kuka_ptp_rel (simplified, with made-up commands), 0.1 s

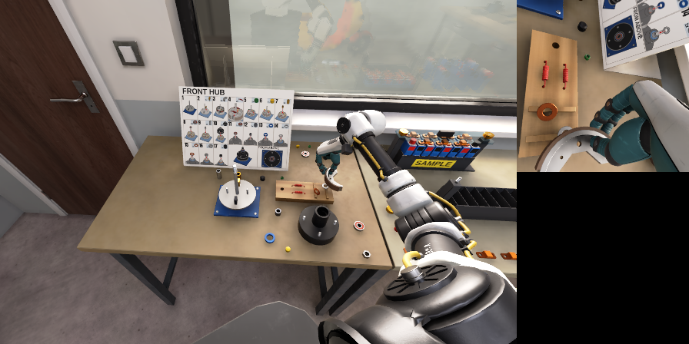R joints 19 51 83 63 -82 -32, 449 -511 74, -18 -8 -98, 87 45 -20, 4, tips 15 36 124, 24 54 126, 6 56 125, -10 42 56, -21 41 51. Torso joints 400. Base. Head -27 46. Camera 68 -43 653, 61 -31 -73, -45 -89 0

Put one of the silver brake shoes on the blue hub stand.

PTP_REL {A1 2.07, A2 -2.16, A3 1.45, A4 -1.54, A5 -2.61, A6 0.63}
GRIP(0.0)
